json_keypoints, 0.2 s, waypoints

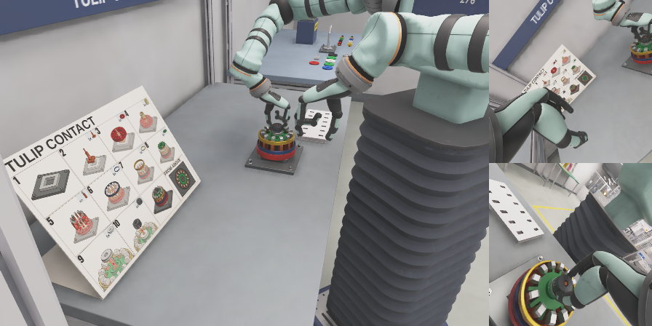R 298 -295 114, -1 -1 -100, -80 60 0, 15, tips 12 19 104, 13 56 105, 5 37 54. L 442 53 273, 0 0 -100, -70 71 0, 25, tips 13 -13 104, 13 -66 106, 5 -36 62. Base. Camera 832 524 563, -39 -76 -51, -89 46 1
{"right": {"points": [298.7, -294.0, 233.9, 311.6, -305.2, 113.8, 283.9, -284.4, 113.9], "thumb": [12.0, 19.1, 104.5], "index": [13.3, 55.9, 105.4], "middle": [5.5, 36.7, 53.7]}, "left": {"points": [441.9, 52.7, 393.0, 426.2, 69.4, 273.1, 457.9, 37.0, 273.0], "thumb": [12.9, -13.3, 104.2], "index": [13.0, -65.9, 105.6], "middle": [5.3, -36.4, 62.1]}, "base": [0.0, 0.0, 0.000]}

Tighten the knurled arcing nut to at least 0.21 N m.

{"right": {"points": [297.5, -294.0, 233.3, 302.0, -303.8, 113.3, 292.1, -285.8, 113.3], "thumb": [14.1, 30.8, 102.2], "index": [14.6, 46.0, 103.1], "middle": [5.5, 37.6, 52.5]}, "left": {"points": [441.7, 52.8, 393.1, 425.9, 69.6, 273.2, 457.7, 37.1, 273.0], "thumb": [13.0, -13.9, 104.2], "index": [13.0, -65.2, 105.7], "middle": [5.3, -36.4, 62.2]}, "base": [-0.1, -0.1, 0.000]}
